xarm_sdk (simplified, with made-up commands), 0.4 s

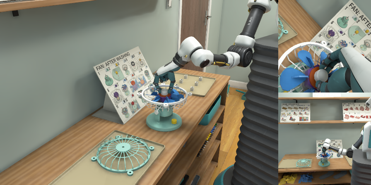R 542 -300 167, 0 0 -100, 57 -82 0, 24, tips 16 26 124, 24 65 126, 5 64 125, -10 43 56, -22 42 51. Base. Camera 1281 449 627, -57 -71 -41, -78 63 -2
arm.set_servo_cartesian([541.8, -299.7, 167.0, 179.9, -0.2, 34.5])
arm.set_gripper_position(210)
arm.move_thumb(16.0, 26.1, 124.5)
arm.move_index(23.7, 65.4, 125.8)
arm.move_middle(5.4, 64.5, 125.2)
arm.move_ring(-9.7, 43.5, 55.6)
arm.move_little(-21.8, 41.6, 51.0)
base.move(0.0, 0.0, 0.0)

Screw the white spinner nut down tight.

arm.set_servo_cartesian([541.1, -300.1, 166.8, 179.9, -0.1, -9.4])
arm.set_gripper_position(82)
arm.move_thumb(15.7, 36.1, 121.5)
arm.move_index(22.7, 59.3, 123.8)
arm.move_middle(6.4, 59.5, 123.2)
arm.move_ring(-9.8, 43.7, 55.3)
arm.move_little(-21.1, 40.7, 51.8)
base.move(0.1, 0.1, 0.0)
